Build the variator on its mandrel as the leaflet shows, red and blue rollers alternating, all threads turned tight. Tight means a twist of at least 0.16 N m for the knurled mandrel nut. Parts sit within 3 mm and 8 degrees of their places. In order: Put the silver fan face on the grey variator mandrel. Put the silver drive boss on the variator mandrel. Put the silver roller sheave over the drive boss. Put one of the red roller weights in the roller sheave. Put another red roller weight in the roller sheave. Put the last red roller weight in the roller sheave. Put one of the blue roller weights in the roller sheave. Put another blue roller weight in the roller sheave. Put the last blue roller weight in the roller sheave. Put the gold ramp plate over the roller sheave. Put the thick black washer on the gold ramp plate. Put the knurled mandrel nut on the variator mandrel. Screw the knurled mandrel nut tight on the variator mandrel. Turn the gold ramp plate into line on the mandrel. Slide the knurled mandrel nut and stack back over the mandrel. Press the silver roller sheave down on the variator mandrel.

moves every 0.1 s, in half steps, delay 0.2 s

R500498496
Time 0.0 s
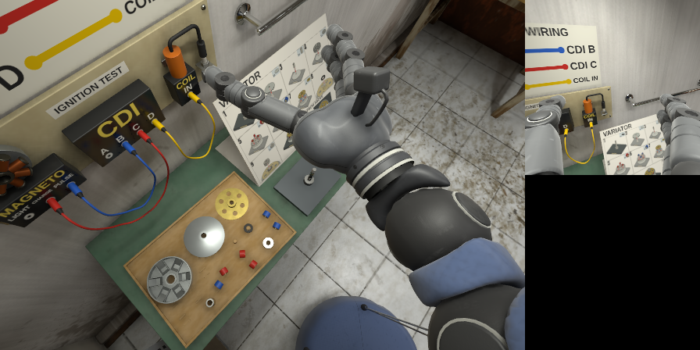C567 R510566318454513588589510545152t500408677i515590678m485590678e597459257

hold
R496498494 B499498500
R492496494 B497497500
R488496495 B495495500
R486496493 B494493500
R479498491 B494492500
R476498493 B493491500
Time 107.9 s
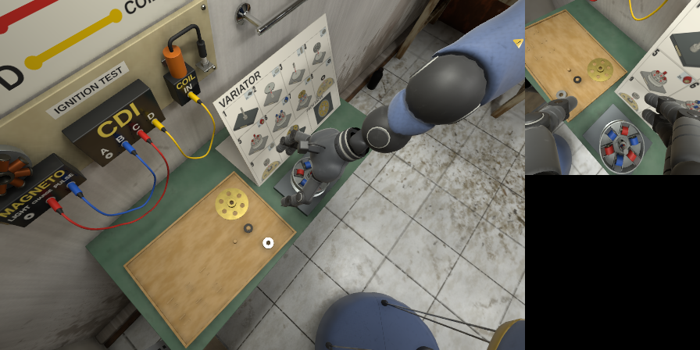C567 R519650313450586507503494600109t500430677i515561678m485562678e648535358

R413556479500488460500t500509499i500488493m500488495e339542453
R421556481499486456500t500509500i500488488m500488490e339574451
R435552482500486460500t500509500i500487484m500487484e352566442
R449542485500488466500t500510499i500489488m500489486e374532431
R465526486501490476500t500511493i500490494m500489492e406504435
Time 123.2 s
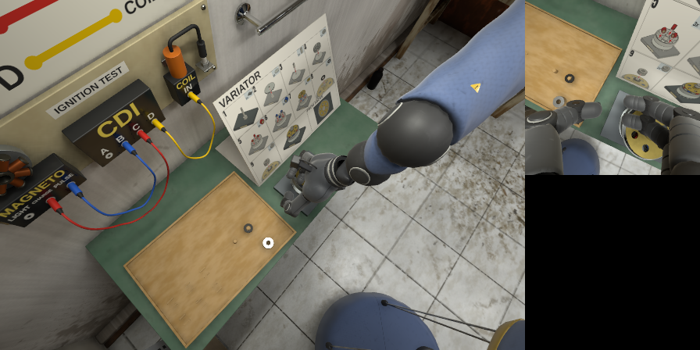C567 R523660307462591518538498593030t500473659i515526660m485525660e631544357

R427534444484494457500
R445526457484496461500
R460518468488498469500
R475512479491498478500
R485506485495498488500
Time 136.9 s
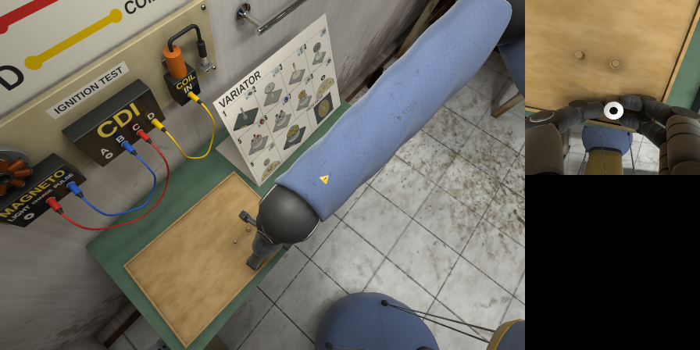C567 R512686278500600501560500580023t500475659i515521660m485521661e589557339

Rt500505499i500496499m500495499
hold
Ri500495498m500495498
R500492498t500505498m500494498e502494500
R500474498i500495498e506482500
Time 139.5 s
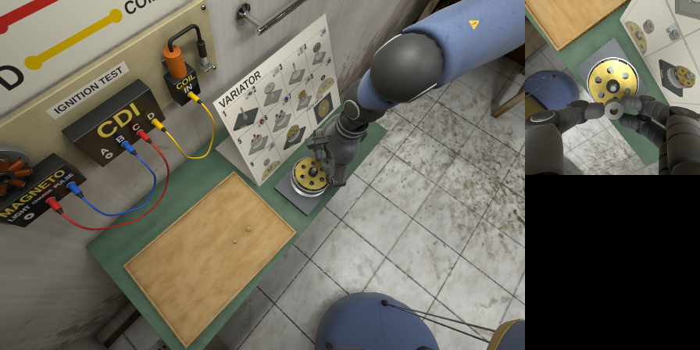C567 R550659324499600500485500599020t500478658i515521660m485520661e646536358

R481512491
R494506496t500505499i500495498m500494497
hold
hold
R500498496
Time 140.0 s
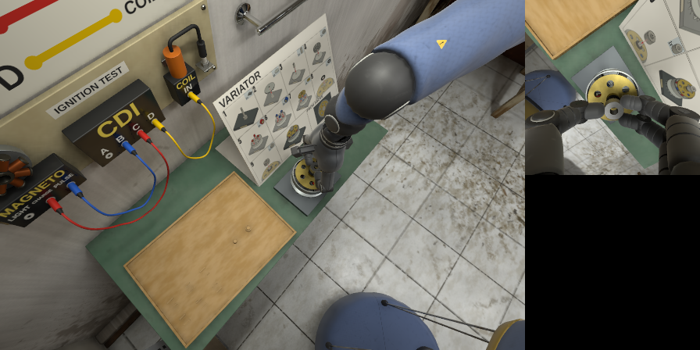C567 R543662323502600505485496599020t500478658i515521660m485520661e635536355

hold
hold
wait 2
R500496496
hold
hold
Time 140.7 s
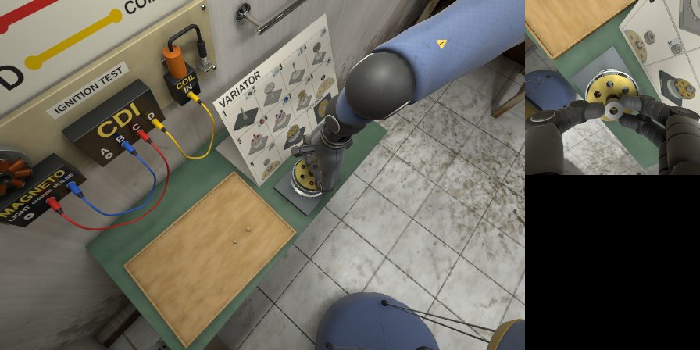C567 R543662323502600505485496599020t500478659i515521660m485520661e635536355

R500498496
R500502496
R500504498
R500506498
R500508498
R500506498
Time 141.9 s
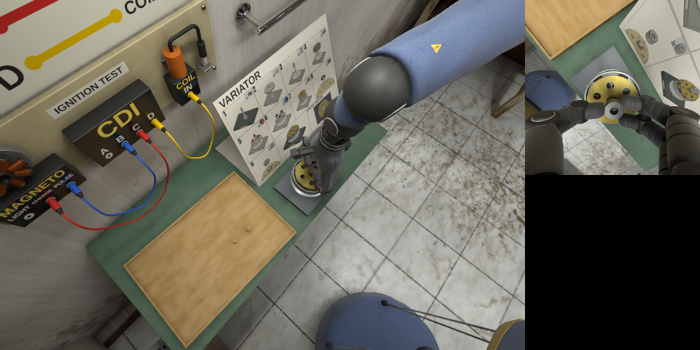C567 R543664322502600505485496599020t500478659i515521660m485521660e634537355

hold
R500498498496540502500
R500498498492580504500
R498498498494596504500e519532517
R498498498498596502500
R498498496500596500500e502520508
R498498496500596500500
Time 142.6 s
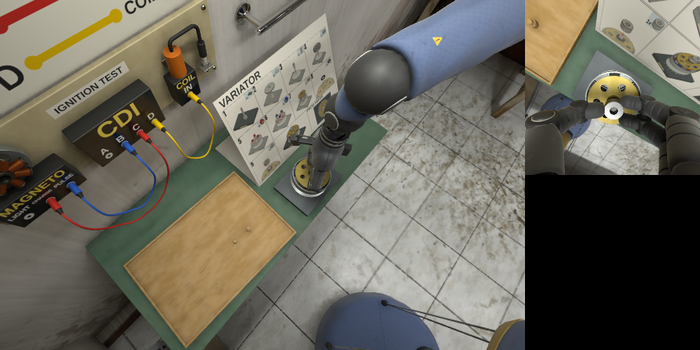C567 R543664323501600500532499595020t500478659i515520660m485521660e637542358

R498498498500596500500e504518508
R498498498500594500500
R498498498500596500500
R498498498500588502500e506520508
R500498498500556502500
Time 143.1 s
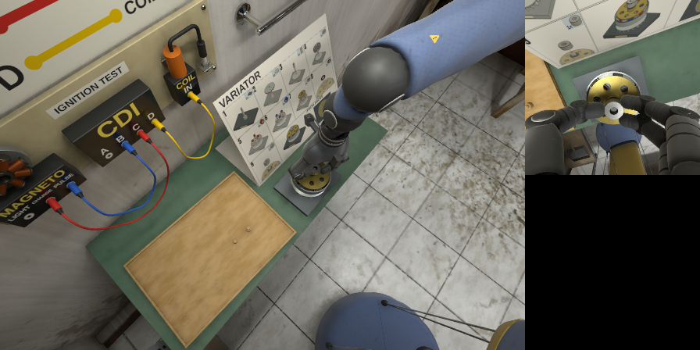C567 R543664323501600500594499534021t500478659i515521660m485521660e638546359

hold
hold
R498498496500500500500
hold
R500496498
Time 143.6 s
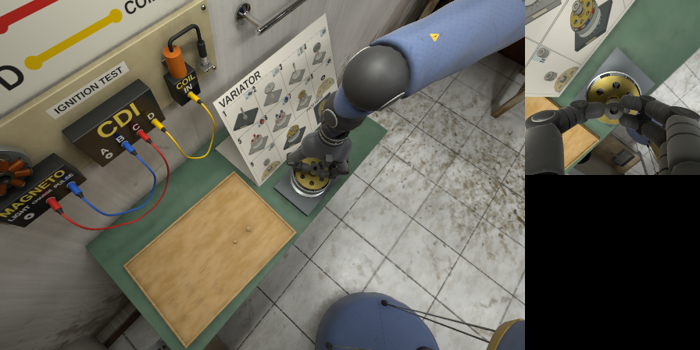C567 R543664323500600500600500492021t500478659i515521660m485521660e638548360

hold
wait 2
Rt500504498m500494497
R500498496t500502499i500498499m500497499e500494498
Rt500499500i500501500m500501500e498488496
Rt500498500i500502500m500502500
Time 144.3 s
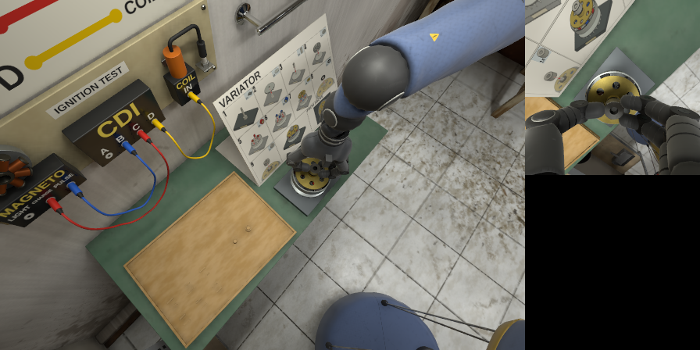C567 R543664323500600500600499492021t500478659i515521660m485521660e638548360

Rt500497500i500504500m500504500
Rt500496500i500504500m500504500
Rt500490501i500510500m500510500
Rt500487504i500517509m500517509
Rt500484514i500517516m500517516
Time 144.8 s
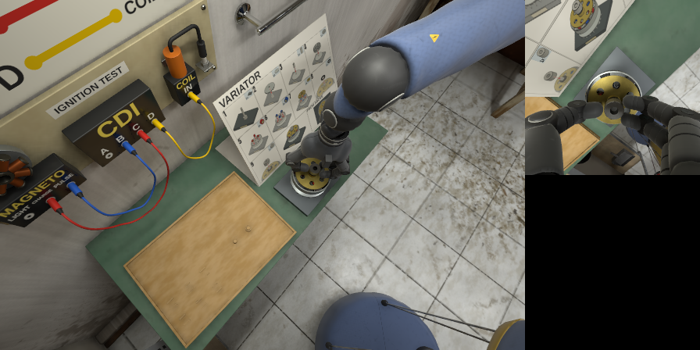C567 R543664323500600500600500492029t500474659i515525660m485525661e638546360

Rt500485516i500511514
hold
Rt500496505i500503504m500503504
Rt500497502i500503502m500503502
Rt500500499
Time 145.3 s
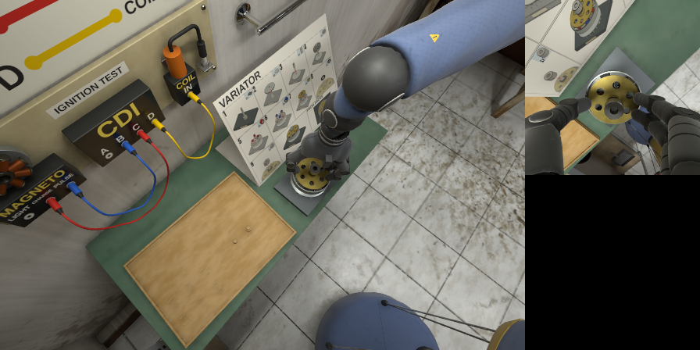C567 R543664323500600500600500492069t500453676i515543676m485544676e638546360

Rt500500499
hold
hold
R500494498e500490496
R500490498e500484494
R500488496e502486496
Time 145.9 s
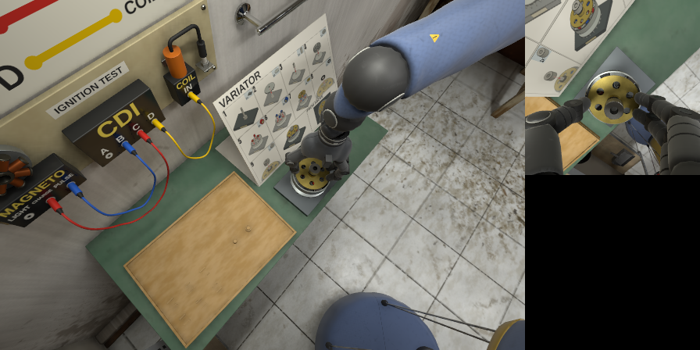C567 R543664323500600500600500492072t500452677i515546678m485546678e638546360

R502490496
R504490498
R506488498
R508488498
R508488498
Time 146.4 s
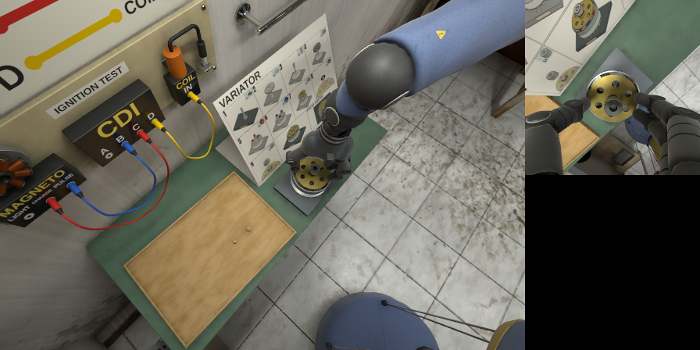C567 R543662323500600500600500492072t500452677i515546678m485546678e639542358

R508492498
R508496498
R508498498
R508496498
R508496496
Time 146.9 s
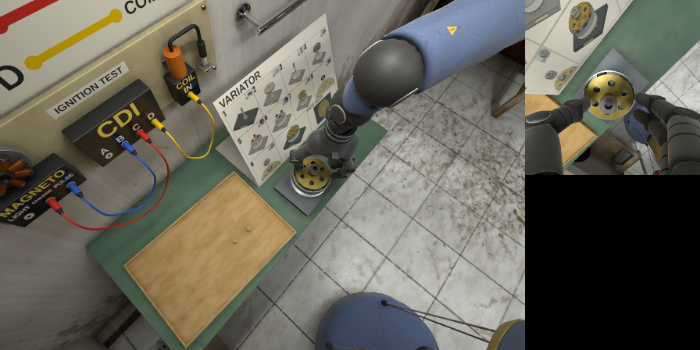C567 R545660323500600500600500492072t500452677i515546678m485546678e641542359

R508498496
R508498498
R508498498
R508498498
R510498497
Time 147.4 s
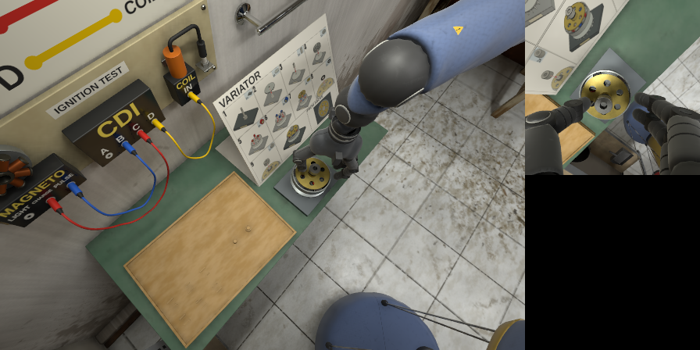C567 R547660323500600500600500492072t500452677i515546678m485546678e643542359

R512496495
R516496497
R519496509
R519498523t500503500
R525498525t500506500
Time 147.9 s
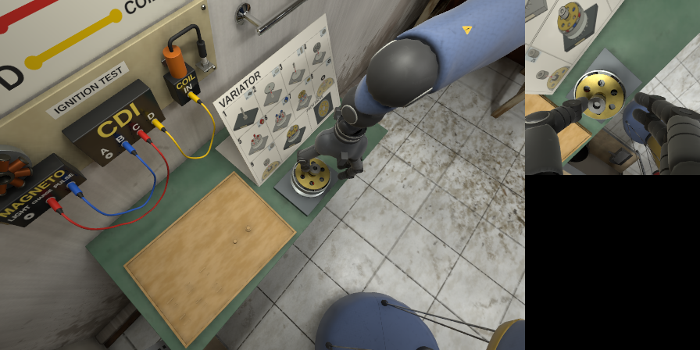C567 R550660323500600500600500492076t500448677i515546678m485546678e645542360

R533498518t500508500
R538498502t500509500e532502504
R537498484t500510499
R526498468t500508499
R516498459t500505499
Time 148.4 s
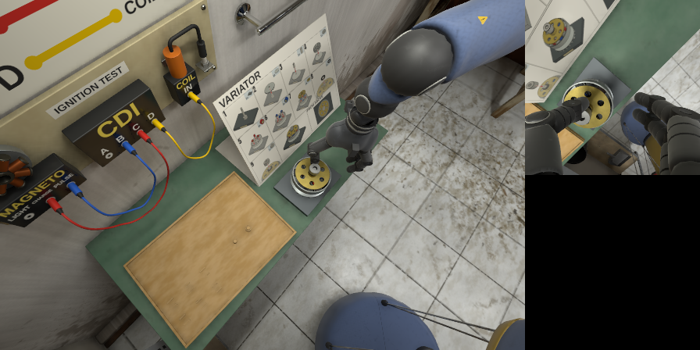C567 R558660328500600500600500491073t500450677i515546678m485546678e654543361

R506498468t500501500
Rt500498500
Rt500496501
Rt500494501
Rt500493501
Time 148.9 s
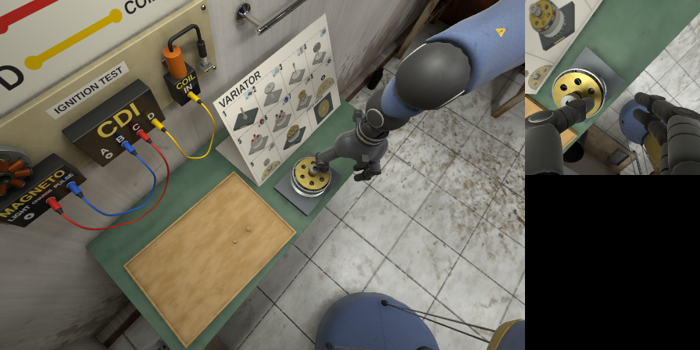C567 R561660321500600500600500491065t500458676i515546678m485546678e655543361

R493498484t500493501
R484498471t500492501
R474498467t500491501
R465498478t500489501
R462498494t500488501e465496492
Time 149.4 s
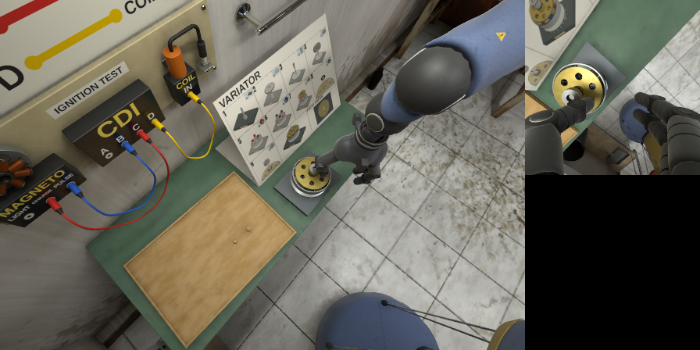C567 R560660319500600500600500492066t500458676i515546678m485546678e653543361

R463498512t500487500e474496494
R472498528t500489500
R486498535
R500498536t500499500
R512496533t500502500
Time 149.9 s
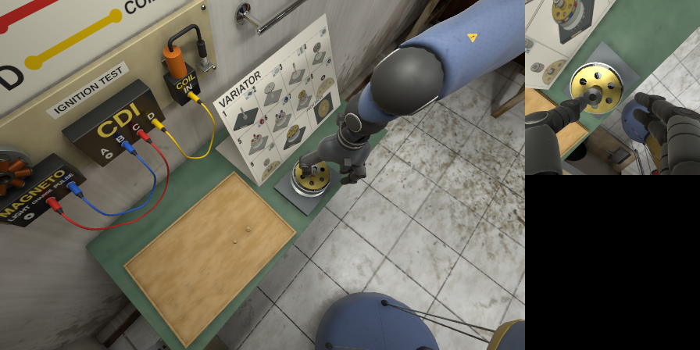C567 R551661320501600499600499492079t500445677i515546678m485546678e645542359

R523496525t500504500
R531498514t500506500
R534498500t500508500
R533498486t500509500
R526498470t500511499e514498501
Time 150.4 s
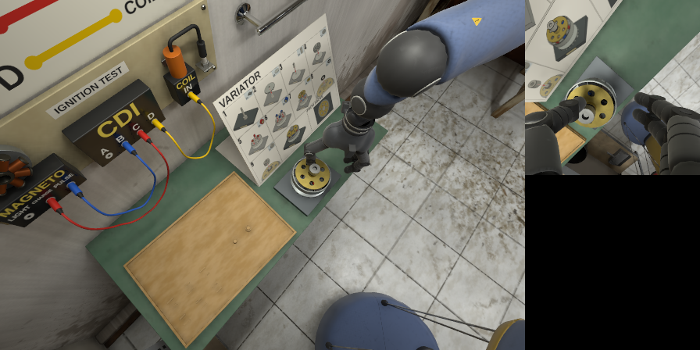C567 R556661328500600500600500491080t500444677i515546678m485546678e652543361

R517498455t500509499
R501498448t500505499
R487498455t500500501
R474498467t500497501
R467498478t500495501
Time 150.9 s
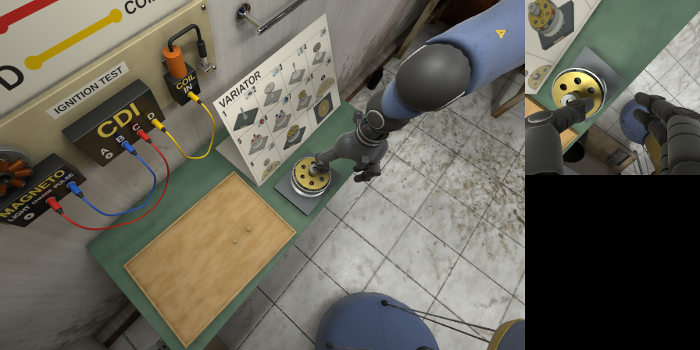C567 R560661320500600500600500491065t500458675i515546678m485546678e654543361

R464498494t500492501
R465498510t500489501
R470498528t500486501e486500497
R482500537t500488501
R500500540t500495500
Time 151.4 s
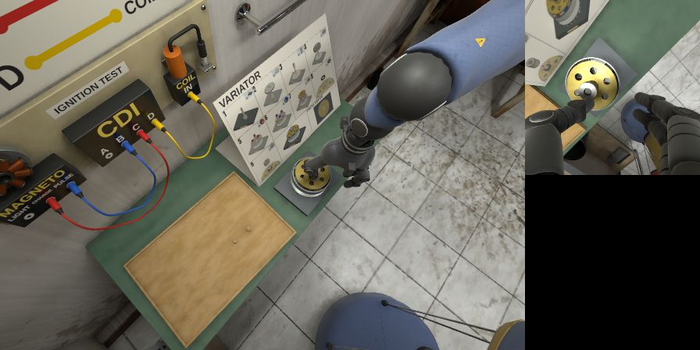C567 R552661317500600500600500493069t500455676i515546678m485546678e646542360

R512498537
R524496527t500503500
R531496514t500505500
R534498500t500507500
R535498486t500508500
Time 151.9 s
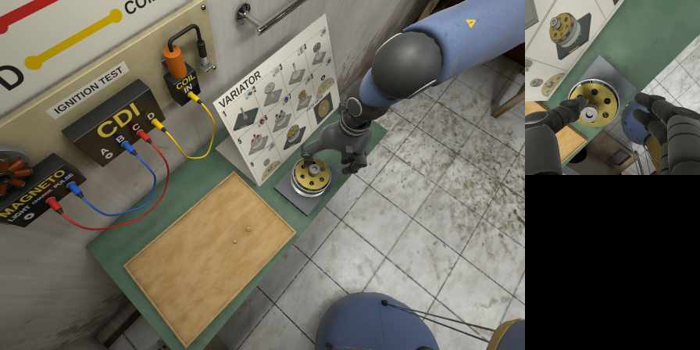C567 R554661327500600499600500492079t500444677i515546678m485546678e650543361

R526498470t500510500e514498501
R517498455t500508499
R499498450t500504500
R485498455t500499500
R474500465
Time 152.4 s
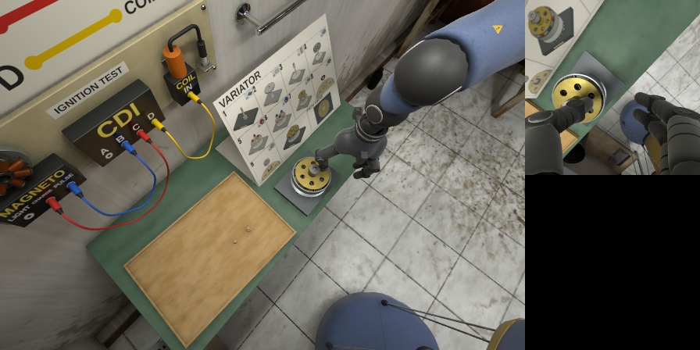C567 R561661322500600500600500490067t500457676i515546678m485546678e656543362

R467500478t500494501
R464498494t500492501
R465498510t500489501
R469498526t500486501
R480500541t500487501e500500500
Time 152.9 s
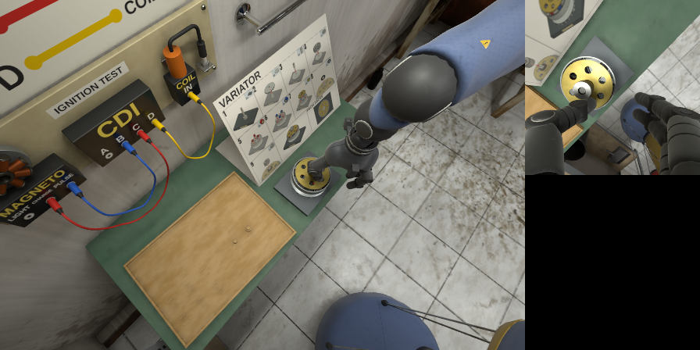C567 R554661316500600499600499493062t500462676i515546678m485546678e647542360

R499500544t500495500
R512498537
R524496527t500503500
R531496514t500505500
R534496498t500506500
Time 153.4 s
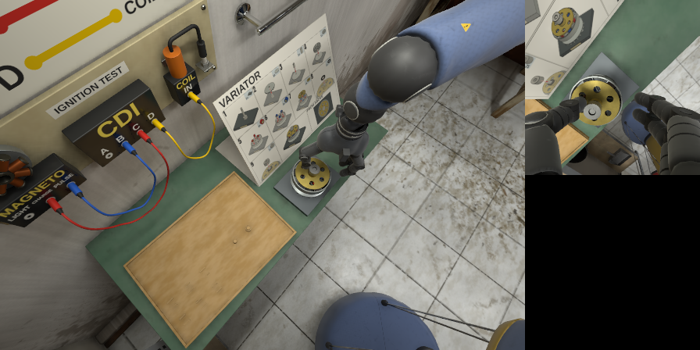C567 R552662326500600499600500492079t500444677i515546678m485546678e648543360

R533498484t500508500
R526498470t500509500
R518498457t500508500
R501498450t500504500
R485498453e470494494
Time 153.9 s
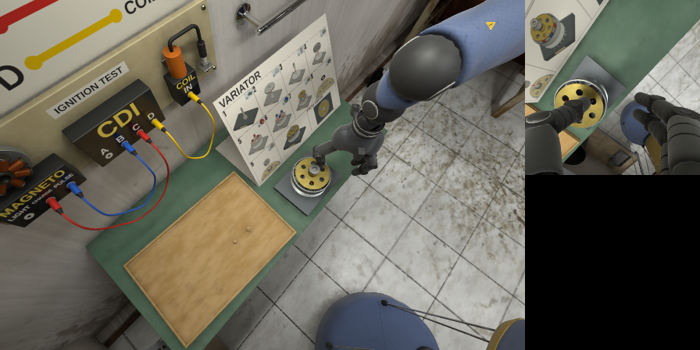C567 R561662325500600500599500490070t500454677i515546678m485546678e656544362

R472498466t500498500
R465498478t500495500
R464498494t500493500
R463498510t500490501
R469498526t500487501
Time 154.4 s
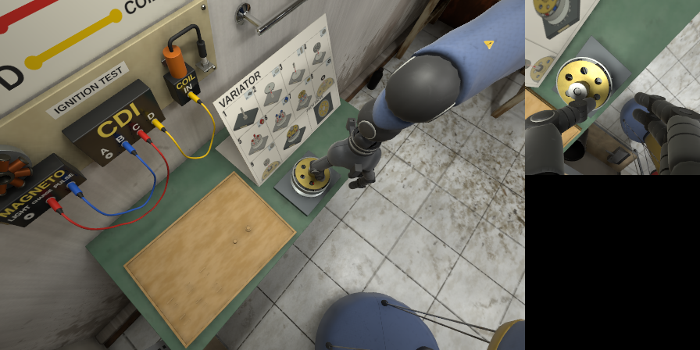C567 R556662316501600500600499492063t500461676i515546678m485546678e648542360

R478498541t500487501
R495498546t500487501
R507498546t500488501e524502505
R522498537
R530498526t500499500
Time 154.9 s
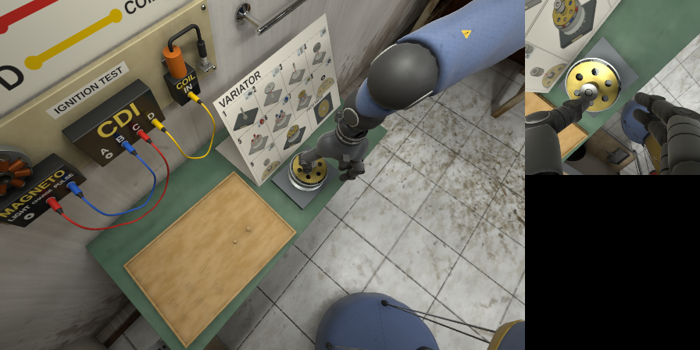C567 R551662323500600499600499494076t500448677i515546678m485546678e646543360

R525498517t500504500
Rt500510500
Rt500514500
Rt500517500
Rt500520500
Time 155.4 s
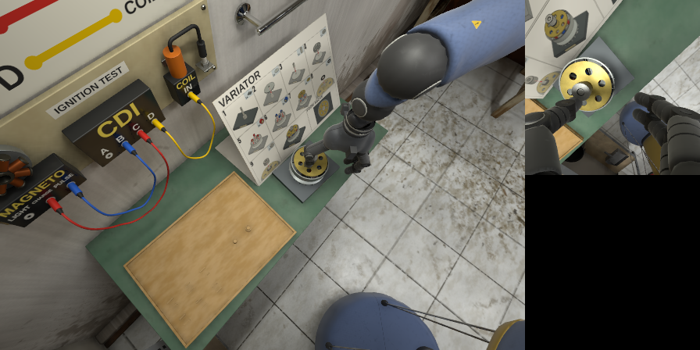C567 R555662327500600499600500495086t500438676i515546678m485546678e652543361

Rt500522499
R507498510t500509500i500495493m500495493
R503498518t500507500
R491498517t500506500i500496492m500496492
R468498508i500497493m500497493
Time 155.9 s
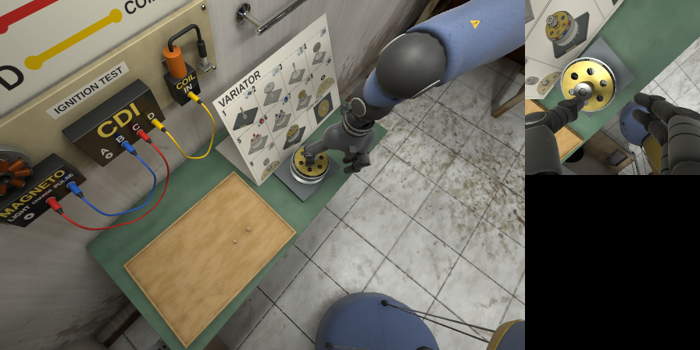C567 R555662328500600499600500495079t500441677i515543675m485543675e652543361

R450498493t500505500i500496493m500496493
R440498471t500499500i500496493m500496493e435494486
R452498463i500496494m500496494
R476498469i500496496m500496496
R497502482i500496498m500496498
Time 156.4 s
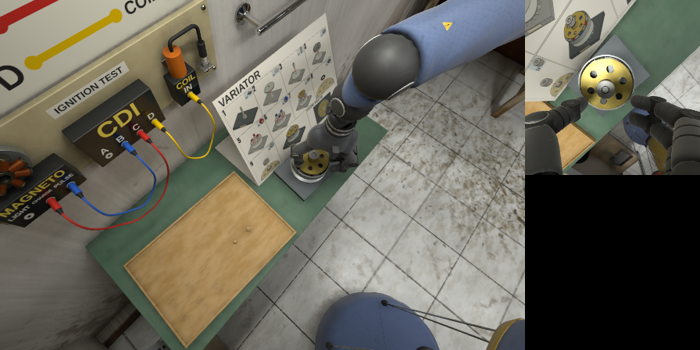C567 R545662326501600499600499492067t500446677i515536663m485536663e643543359

R502504492t500492500i500496499m500496499
R500508498t500489500i500495500m500494500
R498508498t500487500i500495500
R500508496t500489500i500495500m500495500
R500506496t500490500i500495500m500495500
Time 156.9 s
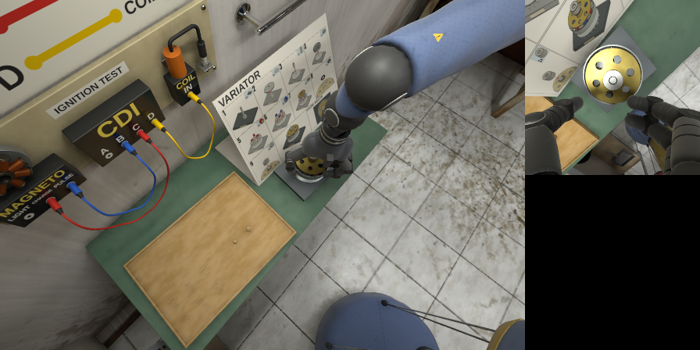C567 R543664323500600500600500492070t500437677i515530660m485529660e638543359

Rt500491500i500495500m500495500
Rt500492500i500495500m500495500
Rt500494500i500495500m500495500
R502498498500502500500t500496500i500495500m500495500
R502498498500504500500t500497500i500495500m500495500
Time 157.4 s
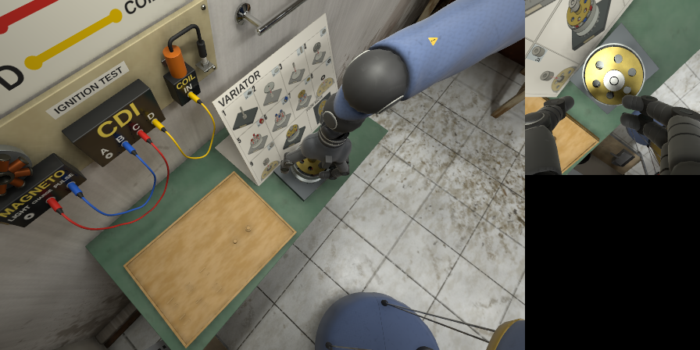C567 R543665323500600500600500492078t500422677i515522660m485522660e638544359

R500498496500510500500t500497500i500495500m500495500
R500498496500522500500i500495500m500495500
R500498498500540500500t500498500i500495500m500495500
R500496498500564500500t500498500i500495500m500495500e502512504
R500496498500582500500t500498500i500495500m500495500
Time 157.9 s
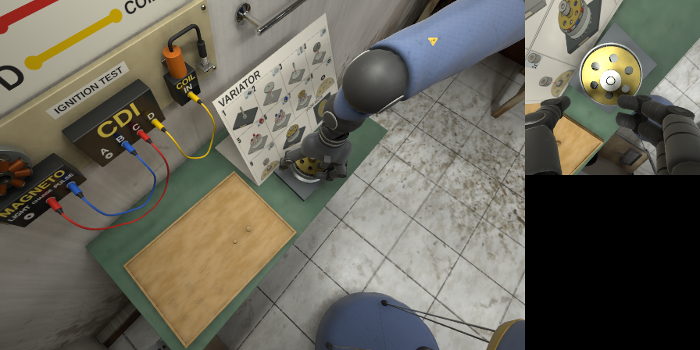C567 R543666323500600499598500479076t500417677i515515660m485515660e638545359

R500496498500592500500t500498500i500495500m500494500
R502498498500596500500i500500499m500499499e502520506
R502498498500598500500t500504502i500499499m500499499
R500498498500598500500t500503500i500497500m500498500
R500498498500598500500t500500501i500499500m500499500e502518506
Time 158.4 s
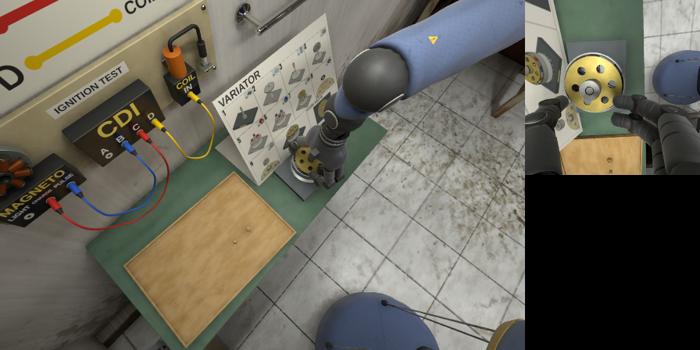C567 R543665323500600500553500415073t500414677i515510660m485509660e639549360

R502500498498596500500t500503502i500498499m500497499
R502500496498596500500t500505502i500498498m500497498
R502500496498596500500t500507502e504520506
R502500496498598498500t500507502i500498499m500498499
R502500496498594500500t500506501m500498499e502506502
